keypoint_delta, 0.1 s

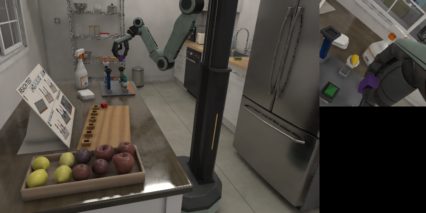R -267 324 1672, -6 100 -3, -94 -7 -33, 21, tips 19 33 149, 31 71 151, 9 75 149, -13 51 68. Base. Camera 1462, 2 39 92, 100 -4 0

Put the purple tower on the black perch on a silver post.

R495518540486499497513501509t502513497i499492498m500496498r500500500 B500500500
